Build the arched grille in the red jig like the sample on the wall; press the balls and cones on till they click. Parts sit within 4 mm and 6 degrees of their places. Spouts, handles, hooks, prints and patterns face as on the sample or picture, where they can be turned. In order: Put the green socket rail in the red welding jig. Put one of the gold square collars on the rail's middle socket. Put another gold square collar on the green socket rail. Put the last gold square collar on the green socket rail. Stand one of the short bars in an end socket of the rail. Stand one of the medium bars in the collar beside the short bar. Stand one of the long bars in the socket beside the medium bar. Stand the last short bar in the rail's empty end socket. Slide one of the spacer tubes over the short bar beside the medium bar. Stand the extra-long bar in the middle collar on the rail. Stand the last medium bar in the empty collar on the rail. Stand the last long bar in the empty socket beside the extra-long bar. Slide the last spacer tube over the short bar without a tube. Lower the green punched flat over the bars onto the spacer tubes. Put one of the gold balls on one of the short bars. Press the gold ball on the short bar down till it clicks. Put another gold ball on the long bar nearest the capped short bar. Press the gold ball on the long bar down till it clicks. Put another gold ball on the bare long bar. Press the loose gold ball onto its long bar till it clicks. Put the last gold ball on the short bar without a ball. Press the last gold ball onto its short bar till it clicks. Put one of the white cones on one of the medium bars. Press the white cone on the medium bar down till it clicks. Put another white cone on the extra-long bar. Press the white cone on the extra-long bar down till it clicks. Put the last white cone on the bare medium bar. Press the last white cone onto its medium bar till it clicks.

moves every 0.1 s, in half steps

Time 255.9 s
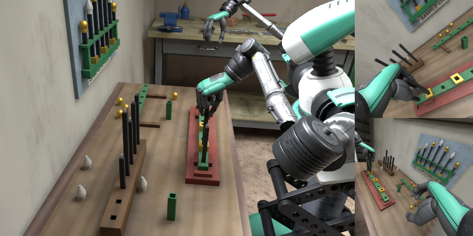C529 R539586583495591458414475456042t515518624i524575626m506576625r490541566l479539560e631594606 L524609457499600502600501498001t515465625i516443626m507455563r490457556l478458551e562582373

L503514488508500502500
L502514490506500501500t501492498i501508498
L503508495504500500500t500497499i500503499
L501504498t500501500i500499500
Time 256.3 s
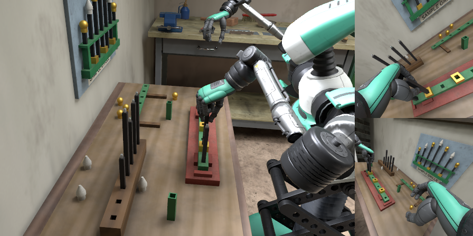C529 R539586583495591458414475456042t515518624i524575626m506576625r490541566l479539560e631594606 L524612455498600507600502498001t515465625i516442626m507455563r490457556l478458551e565585369

Lt500501500
L500500500t500502500i500498500
Lt500502500i500498500
L500496500t500505500i499494500m500500502r500501501l500501501
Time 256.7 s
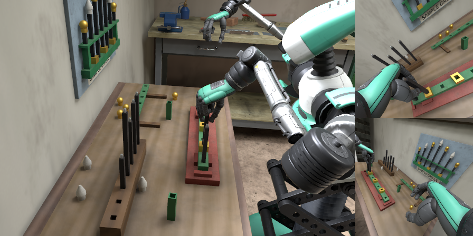C529 R539586583495591458414475456042t515518624i524575626m506576625r490541566l479539560e631594606 L524613455498600507600502498005t515468625i516440626m507455563r490457556l478458551e565585369

L502480501t500506500i499493500r500500503l500502504
L502462501i499495499m500501507r500502506l500501503e498480504
L502440501m500501504r500501504l501502503e500470509
L501426498m499501507l501501504
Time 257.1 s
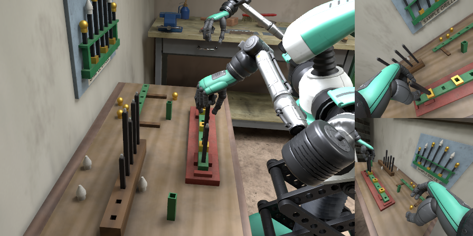C529 R539586583495591458414475456042t515518624i524575626m506576625r490541566l479539560e631594606 L524604455498600507600502498013t515473625i515434625m507456568r490459561l478461555e565582370

L499422497m499500505r500500502l501501504
L492430498m499500505
L462444496m500500502r500500502
L430460489498502499500m500500502r500500502l500500501
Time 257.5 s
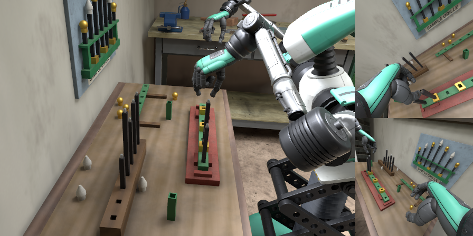C529 R539586583495591458414475456042t515518624i524575626m506576625r490541566l479539560e631594606 L519590454498600507600502498013t515473625i515433625m506457573r490459564l479461559e563577373

L402478483e483498518
L389490482500504500500e479502521
L381496480500504500500r500501501e475504526
L381496480e472502531
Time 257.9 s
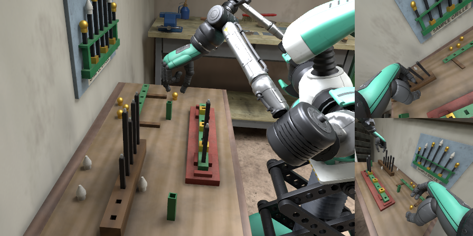C529 R539586583495591458414475456042t515518624i524575626m506576625r490541566l479539560e631594606 L496588451500600506600500495013t515473625i515433625m506457574r490459565l478461559e559577378

L381500480500502500500r500501501e470500537
L384502479
L400510482499502502500
L423526486
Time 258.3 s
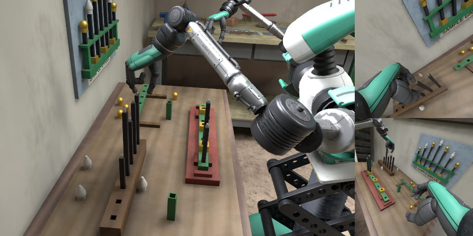C529 R539586583495591458414475456042t515518624i524575626m506576625r490541566l479539560e631593606 L475589447501600506600500494013t515473625i515433625m506457574r490460566l478461559e553577386

L454530494499502502500
L481530498
L498518499
hold
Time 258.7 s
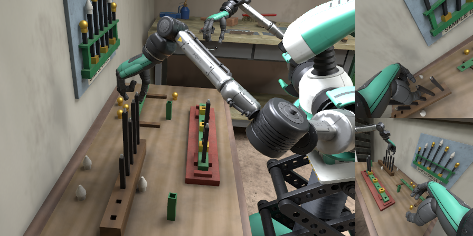C529 R539586583495591458414475456042t515518624i524575626m506576625r490541566l479539560e631593606 L471594447500600506600500493013t515473625i515433625m506457574r490460566l478461559e551580388

hold
L500500500
hold
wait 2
L500510500
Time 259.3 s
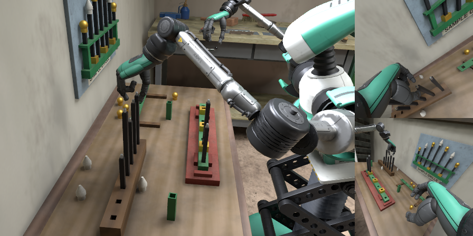C529 R539586583495591458414475456042t515518624i524575626m506576625r490541566l479539560e631593606 L471594447500600506600500493013t515473625i515433625m506457574r490460566l478461559e551580388

L500524500500498500500
L500540500
L500546500
L500554500e505520485
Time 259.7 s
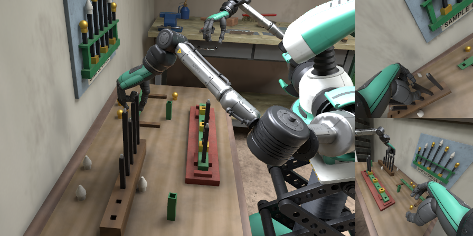C529 R539586583495591458414475456042t515518624i524575626m506576625r490541566l479539560e631593606 L470602447500600506600500494013t515473625i515433625m506457574r490460566l478461559e551583386

L500556500t500496499i500502500e504516486
L502546501t500493499i500504500
L502530501
L502514501t500496500i500504500
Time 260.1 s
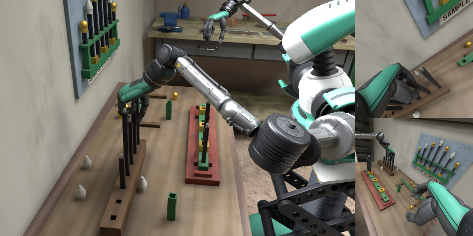C529 R539586583495591458414475456042t515518624i524575626m506576625r490541566l479539560e631594606 L471611447500600506600500494005t515467624i515436625m506457574r490460566l478461559e552586383

Lt500497500i500504500
Li500504500
Lt500497500i500505500
Lt500497500i500505500
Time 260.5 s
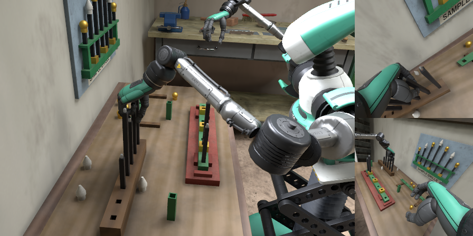C529 R539586583495591458414475456042t515518624i524575626m506576625r490541566l479539560e631594606 L471611447500600506600500494002t515465624i516440626m506457574r490460566l478461559e552586383

Lt500499500i500502500
Lt501495498i501505498m500500499r500500499
Lt501491496i501509496m500500497r500500497l501499497
Lt502490496i502510496
Lt501489497m500500497r500500497
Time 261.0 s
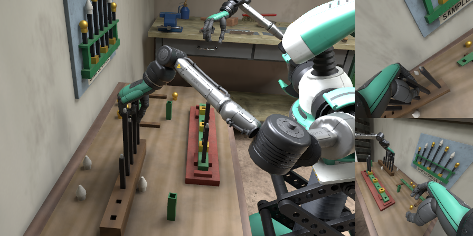C529 R539586583495591458414475456042t515518624i524575626m506576625r490541566l479539560e631594606 L471611447500600506600500494000t515465624i516442625m506457572r490460563l479460557e552586383

L501496498t501490497m500500497r500500497l501499498
L500484500t501491498m500500497l500500498
L500468500i501508498m500500497r500500497l500500498
L502448501m500500497r500499497l500500498
